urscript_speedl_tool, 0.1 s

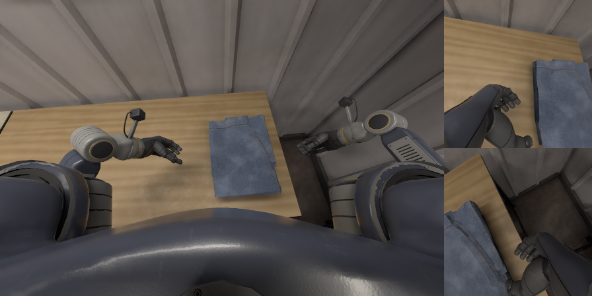R 315 540 241, -79 56 -25, 38 77 51, 47, tips 15 16 124, 21 78 126, 4 77 125, -12 79 122, -27 81 109. L -156 491 192, 73 65 -23, 28 -58 -77, 63, tips 15 -8 124, 21 -86 125, 4 -86 125, -13 -85 121, -28 -88 109. Base. Head 0 66. Camera 1523, 0 91 41, 100 0 0

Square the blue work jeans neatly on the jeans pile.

speedl(in_tool([-0.018, 0.049, 0.026, 0.05, 0.16, 0.52]), a=5) # right
rq_move(129) # right
set_thumb([0.000, 0.000, 0.000]) # right
set_index([0.000, 0.000, 0.000]) # right
set_middle([0.000, 0.000, 0.000]) # right
set_ring([0.000, 0.000, 0.000]) # right
set_little([0.000, 0.000, 0.000]) # right
speedl(in_tool([0.000, 0.000, 0.000, 0.00, 0.00, 0.00]), a=5) # left
rq_move(88) # left
set_thumb([0.000, 0.000, 0.000]) # left
set_index([0.000, 0.000, 0.000]) # left
set_middle([0.000, 0.000, 0.000]) # left
set_ring([0.000, 0.000, 0.000]) # left
set_little([0.000, 0.000, 0.000]) # left
set_base([0.000, 0.000, 0.00])
set_head([0.00, 0.00])
